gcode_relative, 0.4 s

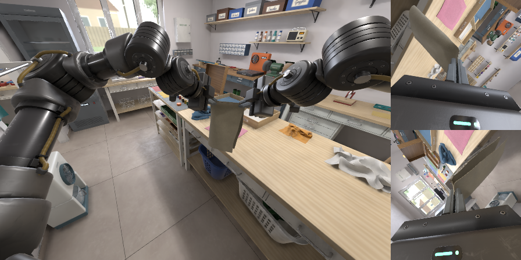R 610 -47 1257, 71 43 -56, -61 0 -79, 2. L 609 62 1258, 72 -42 -56, 61 0 79, 2. Base. Camera 137 20 1451, 80 19 -57, 23 -97 0

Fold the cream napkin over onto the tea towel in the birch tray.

T1 G91 G1 X0.0 Y0.0 Z0.0 A0.0 B0.0 C0.0 S0.3
T2 G91 G1 X0.0 Y0.0 Z0.0 A0.0 B0.0 C0.0 S0.0
M100 (base) 0.0 0.0 13.1
